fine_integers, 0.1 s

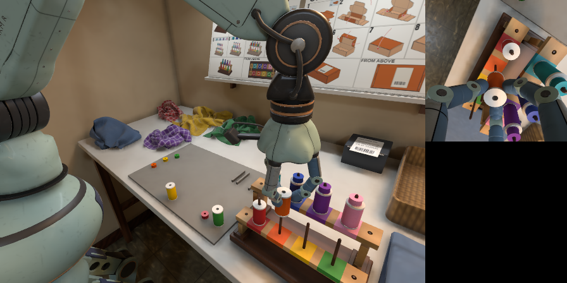R 273 -489 958, 0 0 -100, 100 0 0, 22, tips 0 -20 146, 15 9 146, -17 10 146. Base. Camera -17 -615 1228, 62 64 -46, 69 -72 -8
27288,-48885,95828,22165,22180,-15,2214,0,-1982,14598,1538,872,14620,-1706,990,14580,0,0,0

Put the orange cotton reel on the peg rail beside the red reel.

27284,-48895,93828,22142,22156,-136,737,0,-1264,14280,592,297,14171,-791,435,14151,-7,-7,0
